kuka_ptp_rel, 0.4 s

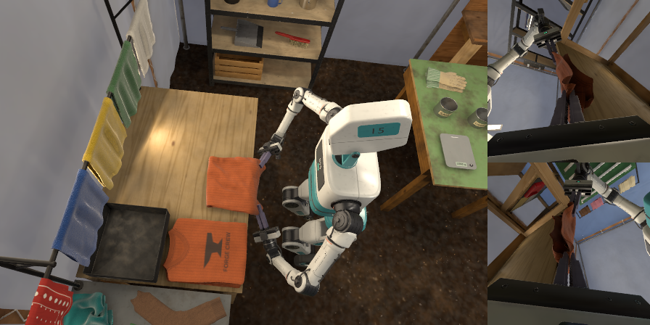R joints 41 55 -108 83 -139 -77 -128, 369 -142 780, 38 86 33, -72 6 69, 5. L joints 31 45 -97 78 -143 -72 -137, 370 80 753, 38 -86 35, 80 12 -59, 6. Torso joints 282. Base. Camera 495 628 2304, -2 -46 -89, -100 -6 6

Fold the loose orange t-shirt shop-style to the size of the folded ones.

R: PTP_REL {A1 0.07, A2 1.32, A3 -0.34, A4 2.38, A5 0.67, A6 1.47, A7 1.14}
R: GRIP(0.0)
L: PTP_REL {A1 0.29, A2 1.73, A3 -0.40, A4 3.12, A5 0.70, A6 2.00, A7 1.34}
L: GRIP(6.6)
